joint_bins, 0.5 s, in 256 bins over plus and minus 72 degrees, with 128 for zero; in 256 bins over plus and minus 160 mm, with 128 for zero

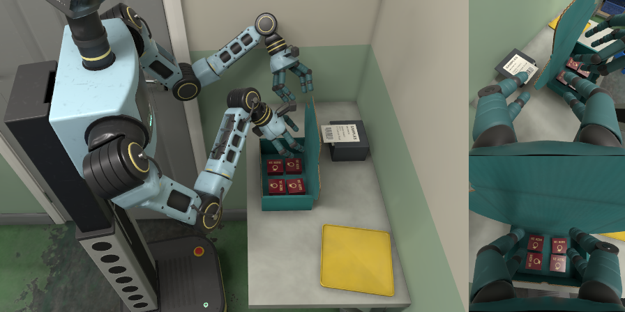R joints 23 -2 -51 101 -16 -96 140, 494 15 177, 62 -8 -78, -7 -100 5, 66, tips 19 -41 131, 19 41 131, -19 40 131, -19 -42 132. L joints 24 6 7 97 47 -101 33, 546 163 226, 29 -65 -70, -91 -40 0, 52, tips 19 32 131, 19 -36 131, -19 -36 131, -19 36 131. Torso joints 844. Base. Camera 235 -720 1051, 7 63 -77, 98 -17 -5

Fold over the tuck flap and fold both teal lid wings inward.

149 113 137 123 140 117 112 114 128 135 128 128 122 128 128 121 129 128 133 128 139 132 122 109 137 130 95 61 128 123 128 128 136 128 128 136 128 128 120 128 128 128 128 128
